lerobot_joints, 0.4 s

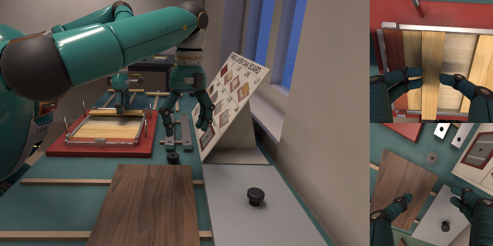R joints 110 71 -60 86 95 -104 16, 570 -279 952, 1 -2 -100, 90 43 0, 71, tips 0 -45 145, 12 44 146, -12 44 147. L joints 140 55 -100 126 -75 69 0, 380 63 871, 2 2 -100, -8 -100 -2, 27, tips 0 22 129, 12 -22 130, -12 -22 130. Torso joints 366. Base. Camera 492 -827 1178, 12 92 -36, 99 -12 4
{"right_j1.pos": 110.2, "right_j2.pos": 71.3, "right_j3.pos": -60.3, "right_j4.pos": 86.0, "right_j5.pos": 95.4, "right_j6.pos": -104.3, "right_j7.pos": 15.7, "right_grip.pos": 57, "right_thumb_x.pos": 0.0, "right_thumb_y.pos": -44.9, "right_thumb_z.pos": 145.5, "right_index_x.pos": 11.5, "right_index_y.pos": 43.5, "right_index_z.pos": 146.3, "right_middle_x.pos": -11.5, "right_middle_y.pos": 43.8, "right_middle_z.pos": 146.5, "left_j1.pos": 140.3, "left_j2.pos": 55.0, "left_j3.pos": -100.4, "left_j4.pos": 125.9, "left_j5.pos": -74.9, "left_j6.pos": 68.6, "left_j7.pos": -0.4, "left_grip.pos": 21, "left_thumb_x.pos": 0.0, "left_thumb_y.pos": 22.1, "left_thumb_z.pos": 129.3, "left_index_x.pos": 11.5, "left_index_y.pos": -21.8, "left_index_z.pos": 130.0, "left_middle_x.pos": -11.5, "left_middle_y.pos": -21.7, "left_middle_z.pos": 130.4, "t1.pos": 366.4, "forward.pos": 0.0, "left.pos": 0.0, "turn_left.pos": 0.0}

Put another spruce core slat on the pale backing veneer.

{"right_j1.pos": 110.2, "right_j2.pos": 71.3, "right_j3.pos": -60.3, "right_j4.pos": 86.1, "right_j5.pos": 95.4, "right_j6.pos": -104.3, "right_j7.pos": 15.7, "right_grip.pos": 57, "right_thumb_x.pos": 0.0, "right_thumb_y.pos": -45.2, "right_thumb_z.pos": 145.0, "right_index_x.pos": 11.5, "right_index_y.pos": 42.9, "right_index_z.pos": 146.6, "right_middle_x.pos": -11.5, "right_middle_y.pos": 44.2, "right_middle_z.pos": 146.3, "left_j1.pos": 137.8, "left_j2.pos": 55.1, "left_j3.pos": -101.3, "left_j4.pos": 125.2, "left_j5.pos": -75.9, "left_j6.pos": 67.8, "left_j7.pos": -1.8, "left_grip.pos": 10, "left_thumb_x.pos": 0.0, "left_thumb_y.pos": 17.4, "left_thumb_z.pos": 127.1, "left_index_x.pos": 11.5, "left_index_y.pos": -18.7, "left_index_z.pos": 129.0, "left_middle_x.pos": -11.5, "left_middle_y.pos": -17.7, "left_middle_z.pos": 129.0, "t1.pos": 366.4, "forward.pos": 0.1, "left.pos": 0.1, "turn_left.pos": 0.0}
